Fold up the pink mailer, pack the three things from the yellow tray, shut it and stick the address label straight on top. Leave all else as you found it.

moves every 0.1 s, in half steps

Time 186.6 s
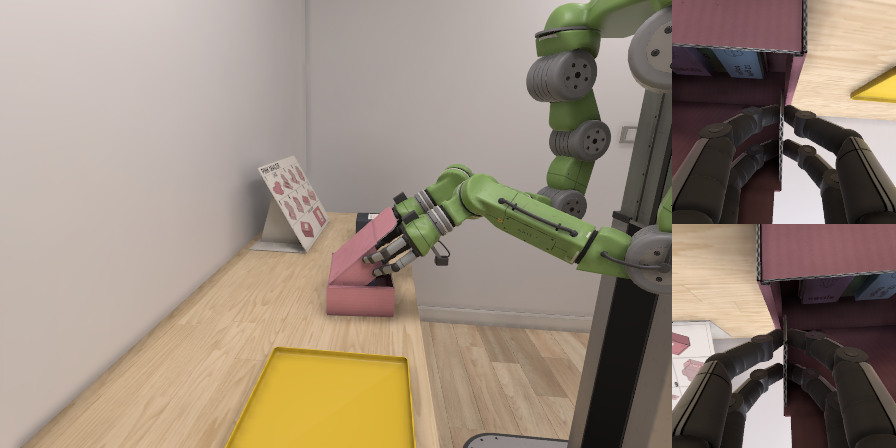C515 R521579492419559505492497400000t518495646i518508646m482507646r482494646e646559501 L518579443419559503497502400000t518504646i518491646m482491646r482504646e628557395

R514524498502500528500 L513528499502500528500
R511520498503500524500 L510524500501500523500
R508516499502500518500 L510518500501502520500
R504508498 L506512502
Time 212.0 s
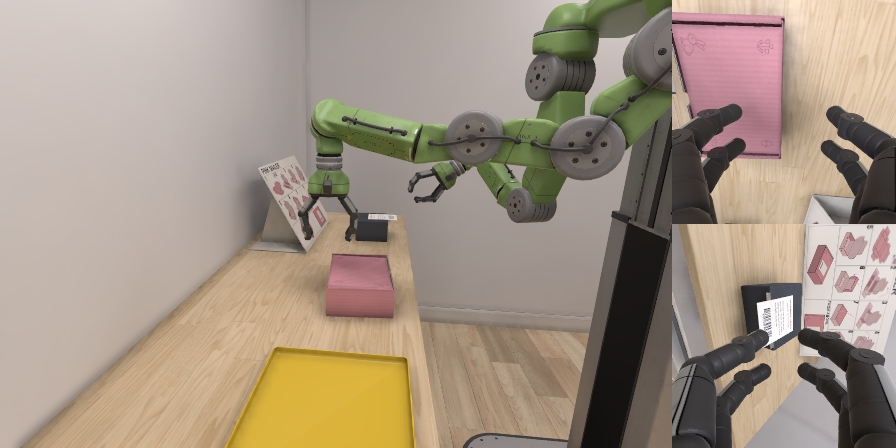C515 R568568584419557509443418506025t518479646i518521647m482521646r482479646e631560508 L494569468500600500400500505076t519546646i518454646m482454647r482546646e562512432

hold
R496516499501500508500 Lt500498500i500502500m500502500r500498500
R490536500501500516500 Lt500493500i500508500m500507500r500492500
R487550501502502521500 Lt500488500i500513500m500512500r500488500
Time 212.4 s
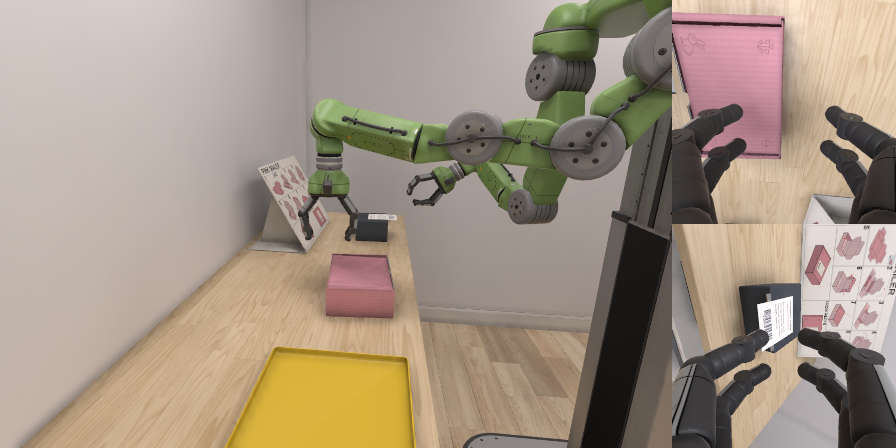C515 R566571584415553509448415506025t518479646i518521647m482521646r482479646e631561506 L494569468500600500400500505071t519544646i518456646m482456647r482544646e562512432

R483558503504502525500 Lt500488500i500512500m500512500r500488500
R479562502505500528500 Lt500488500i500512500m500512500r500488500
R476560503503500527500 Lt500488500i500512500m500512500r500488500
R466544503502500518500 Lt500498500i500503500m500504500r500496500
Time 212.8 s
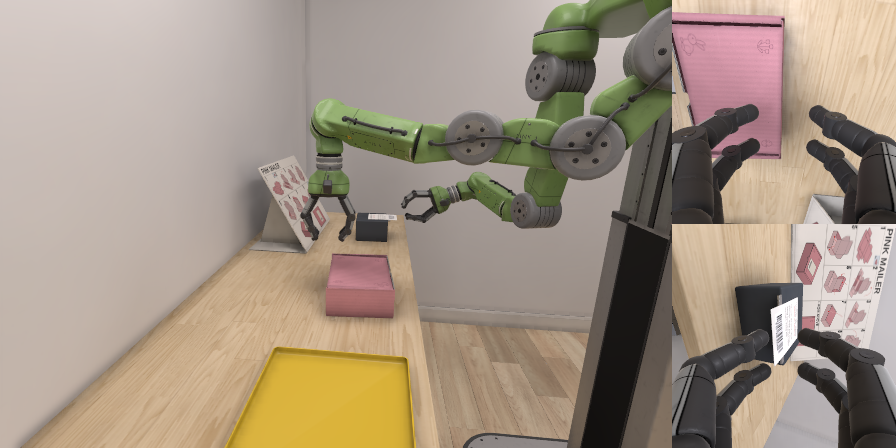C515 R561584585407535510465406504025t518479646i518521647m482521646r482479646e632563503 L494569468500600500400500505041t519528646i518471646m482470647r482529646e562512432

R459526503501500508500 Lt500491498i500514497m500515497r500486497
R464514502 Lt500497500i500503500m500503500r500497500
R473506501502502501500 Lt500494499i500507499m500507499r500493499
R487500498 Lt500488497i500516495m500516495r500484495
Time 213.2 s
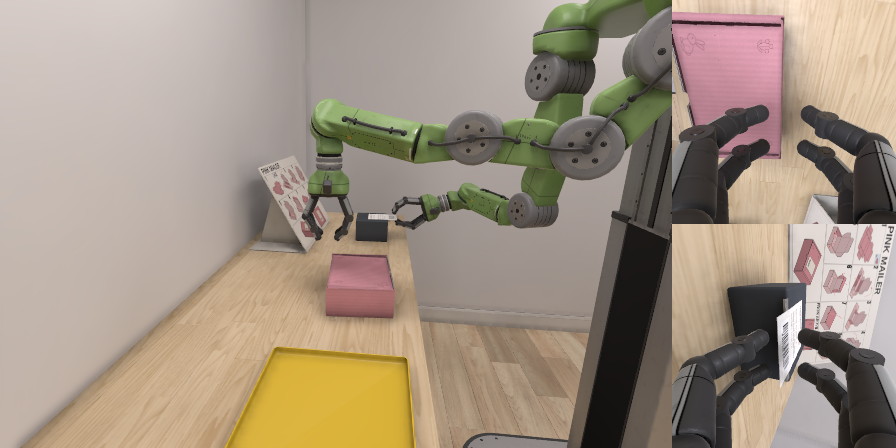C515 R553589586406531511469405503025t518479646i518521647m482521646r482479646e631563505 L494570468500600500400500505027t519522646i518478645m482478646r482521646e562512432

R497498498 Lt500501501i500499501m500499501r500502501
R501498498
Lm500490503r500510503
hold
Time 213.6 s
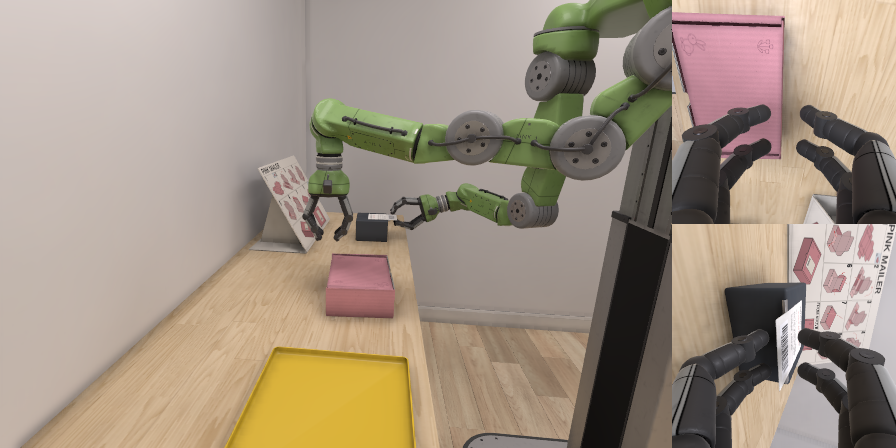C515 R552589586406531511469405503025t518479646i518521647m482521646r482479646e631563505 L494569468500600500400500505027t519522647i518479646m482479646r482522646e562512432

hold
Rt500504500i500495500m500496500r500505500 Lt500494500i500505500m500506500r500495500
Lt500488500i500511500m500512500r500489500
Rt500504500i500495500m500496500r500505500 Lt500488500i500511500m500512500r500489500
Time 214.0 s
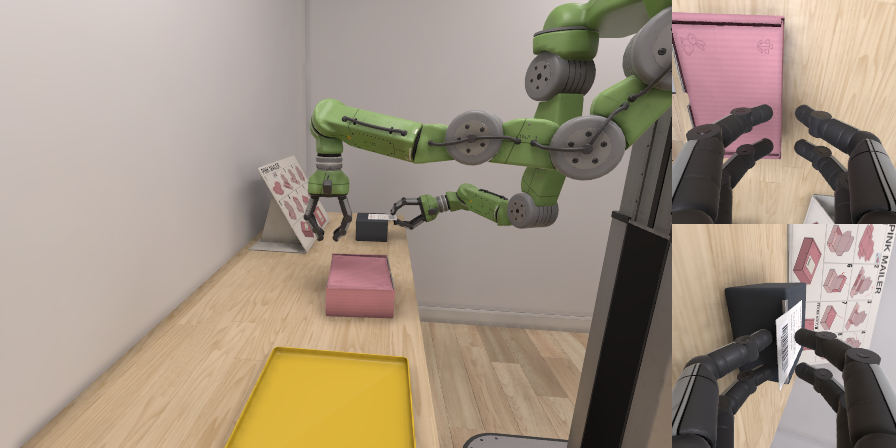C515 R552589586406531511469405503018t518483646i518517647m482518646r482483647e631563505 L494569468500600500400500505014t519515647i518484647m482484647r482516647e562512432

Rt500504500i500495500m500496500r500505500 Lt500497499i500505499m500505499r500495499
Rt500504500i500495500m500496500r500505500 Lt500491496i500513495m500513495r500487495
Rt500504500i500495500m500496500r500505500 Lt500499500i500501500m500501500r500499500
Rt500504500i500494500m500496500r500505500 Lt500494499i500507498m500507498r500493498
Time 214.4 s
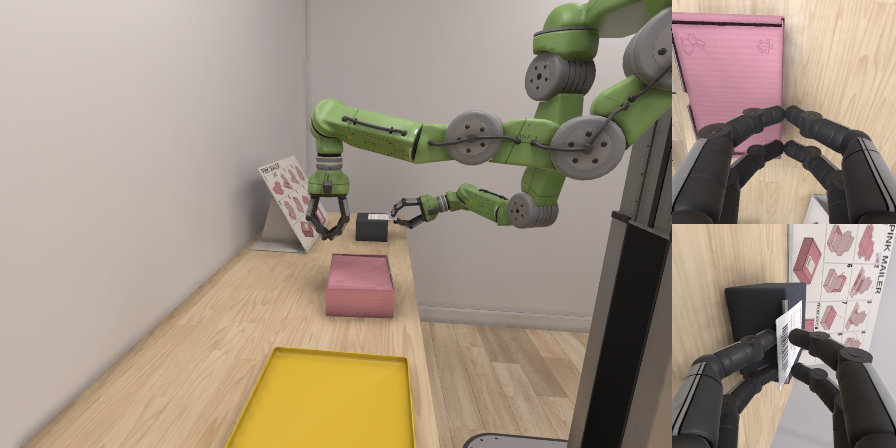C515 R552589586406531511469405503008t518487646i518512647m482514646r482488647e631563505 L494569468500600500400500505000t519509645i518492645m482492645r482508645e562512432

Rt500504500i500494500m500496500r500505500 Lt500491497i500511495m500512495r500488495
Rt500504500i500494500m500496500r500505500 Lt500501501i500499501m500499501r500501501
Rt500504500i500495500m500495500r500505500 Lt500504501i500496502m500496502r500503502
Rt500504500m500495500r500504500
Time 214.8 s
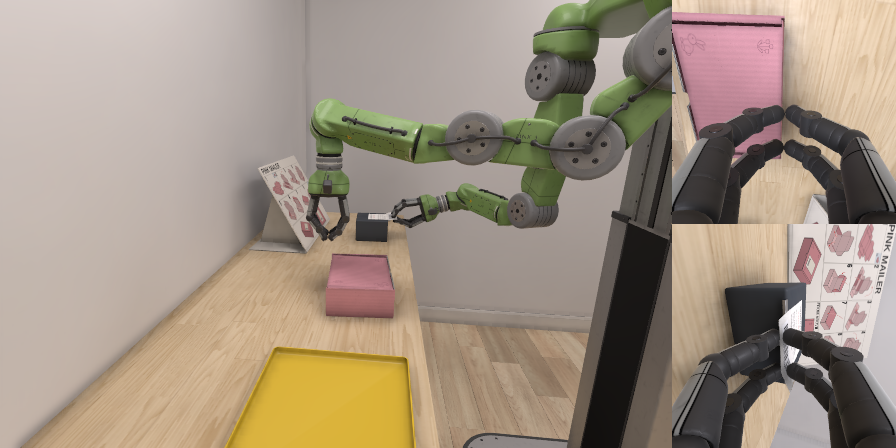C515 R552589586406531511469405503000t518492647i518507648m482509647r482493647e631563505 L494569468500600500400500505001t519509646i518492646m482492646r482509646e562512432

Rt500499500i500499499m500495500 Lr500502501
Rt500503499i500492497m500496498r500506497 Li500499501
Rt500509495i500483491m500487493r500515492
Rt500515492i500475486m500479487r500523486
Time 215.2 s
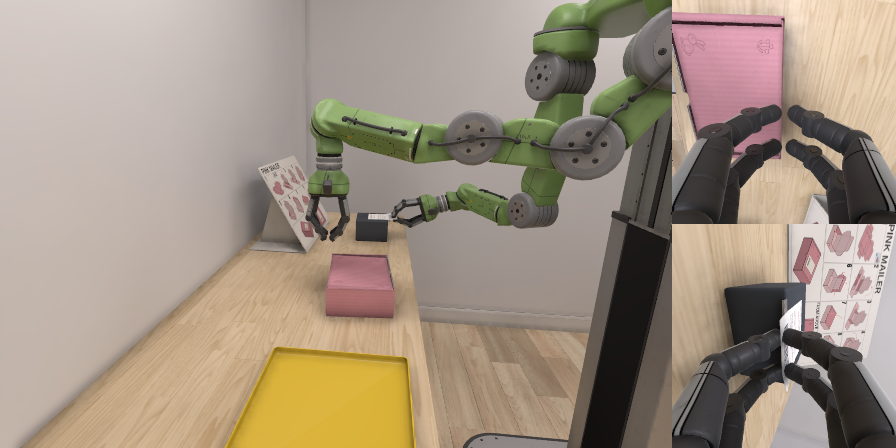C515 R552589586406531511469405503000t518493646i518506647m482507646r482493647e631563505 L494569468500600500400500505004t519510646i518490647m482491646r482510646e562512432

Rt500516492i500474485m500477487r500525486
Rm500478488
hold
R505494496t500514493
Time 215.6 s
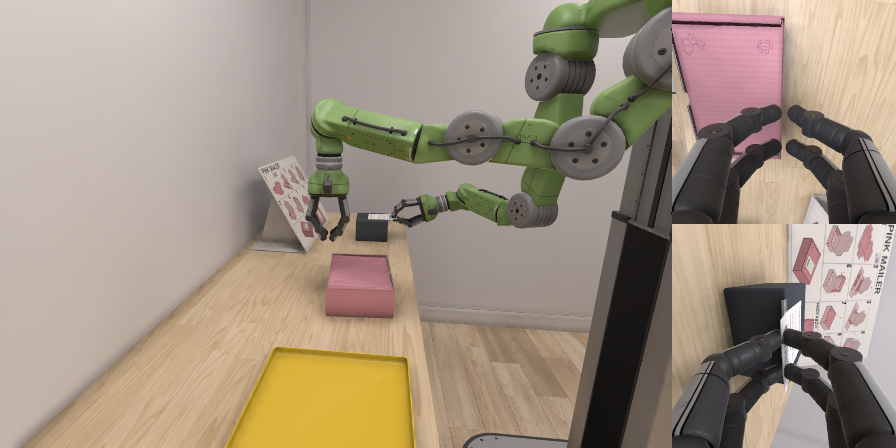C515 R552589586405531511469405503000t518494646i518505647m482506645r482495646e631563505 L494569468500600500400500505004t519510646i518490647m482491646r482510646e562512432

R509484497r500523487
R515472496i500474485m500479488
R518462495
R517456497500500497500
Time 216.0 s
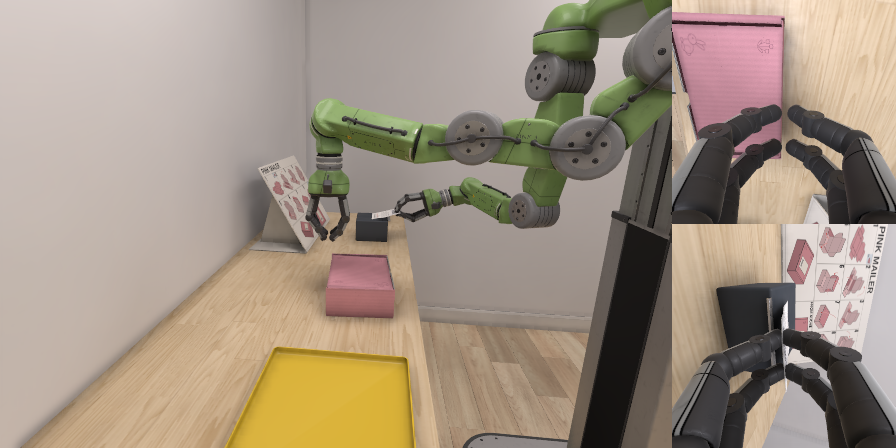C515 R555583586406531511469405503000t518494646i518505647m482506645r482496646e631563504 L494569468500600500400500505004t519510646i518490647m482491646r482510646e562512432

R511452498499500494500
R506450499500500490500
R501450498498500486500
R495462487499498487500
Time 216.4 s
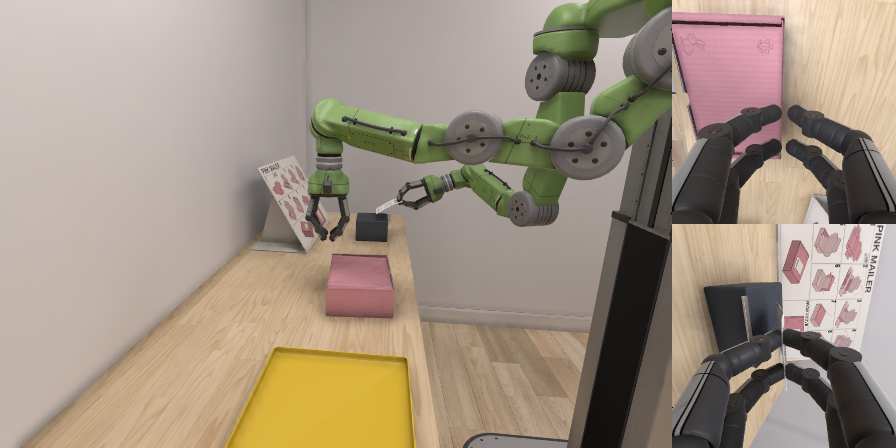C515 R556574586408538511462408505000t518494646i518505647m482506645r482496646e631562505 L494570468500600500400500505004t519510646i518490647m482491646r482510646e562512432

R484480464500498493500
R474494443
R465496427500498500500e513506453
R462496418e519504452
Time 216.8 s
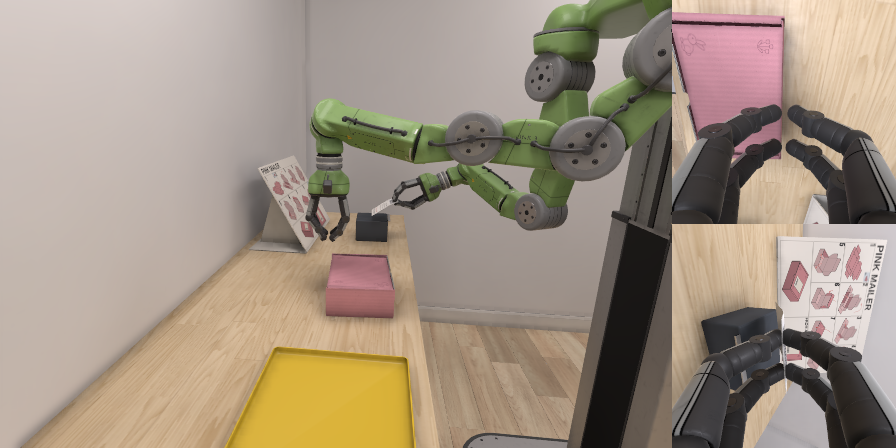C515 R549571573410542510458409504000t518494646i518505647m482506645r482496646e633562498 L494570468500600500400500505004t519510646i518490647m482491646r482510646e562513432

R460496414498498499500e526500452
R458496410498496499500e530496457
R458498410501496498500e536494466
R458498410e539494476
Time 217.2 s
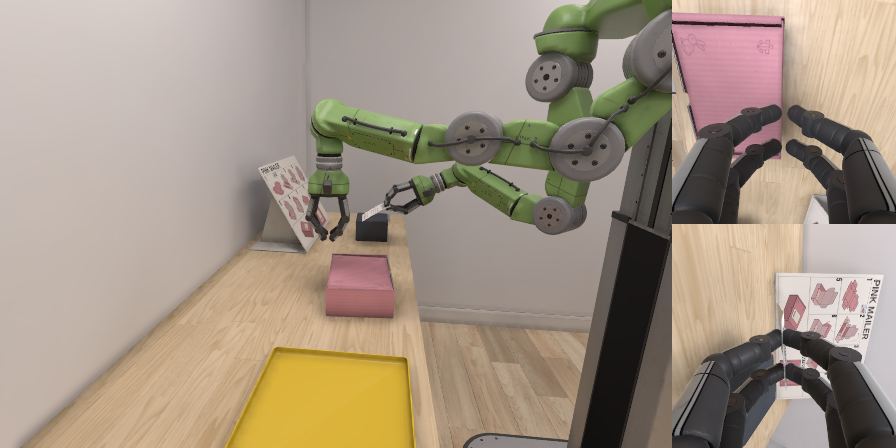C515 R540571553410544508456410503000t518494646i518505647m482506645r482496646e640562488 L494569468500600500400500505004t519510646i518490647m482491646r482510646e562513432

R458496410498498499500
R458496410498496499500
R458498410
R458498410501498498500 L504502501
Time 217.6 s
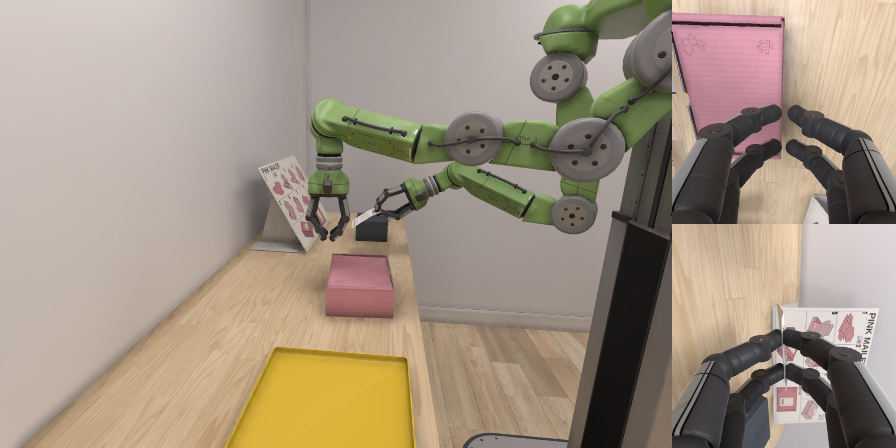C515 R530571533411545507455411503000t518494646i518505647m482506645r482496646e648560487 L494570468500600500400500505004t519510646i518490647m482491646r482510646e562513432

R456498409500498497500 L509504504
R456498409498496499500t500515492m500479489r500521488 L513508506
R458498410498496499500 L515510506
R464500409 L517510507
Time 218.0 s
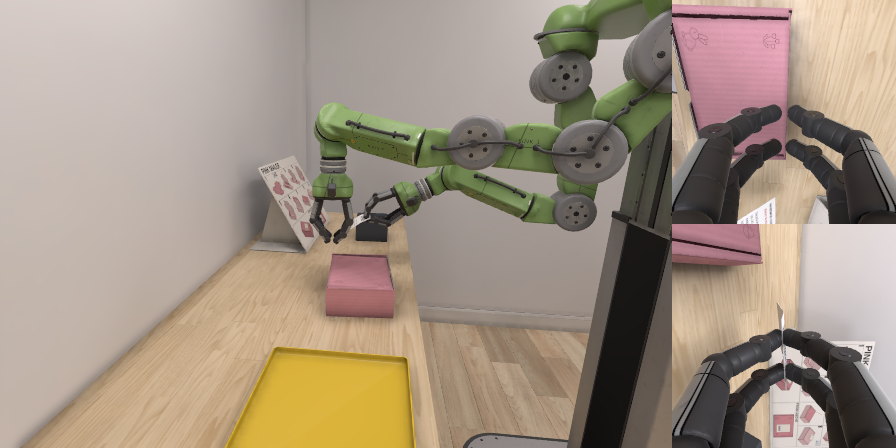C515 R521571514412546505454411503000t518494646i518505647m482506646r482495646e650560494 L497572470500600500400500505004t519510646i518490647m482491646r482510646e564515432

R476506405500498503500 L516508509
R490514403501498506500 L514510508
R501518401500498510500 L514508508
R507520405500500510500 L515508506
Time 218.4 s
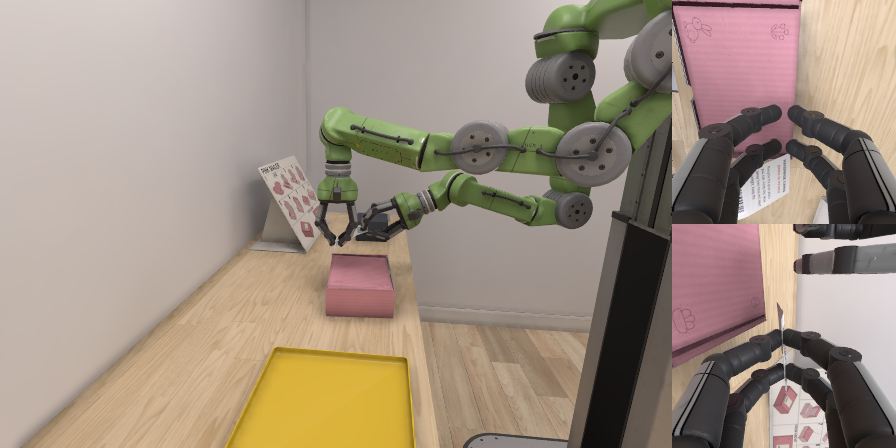C515 R519574492409542505458409502000t518494646i518505647m482506646r482495646e650561501 L499574472500600500400500505004t519510646i518490647m482491646r482510646e566517433

R510520412500500510500 L514506505
R509518421500498510500 L509506504
R508518432500498507500 L508506503
R505512447500500507500 L506504502
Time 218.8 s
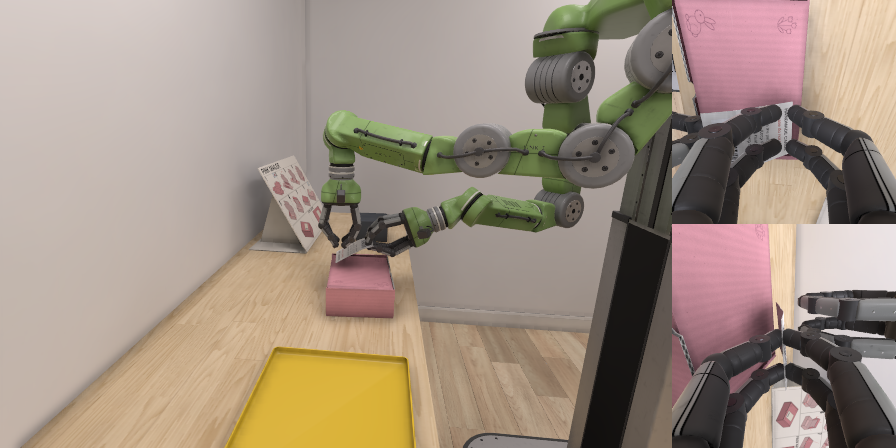C515 R520578476407536505464407502000t518494646i518505647m482506646r482495646e648562506 L501575473500600500400500505004t519510646i518490647m482491646r482510646e567518433

R505508462
R504504473
hold
hold
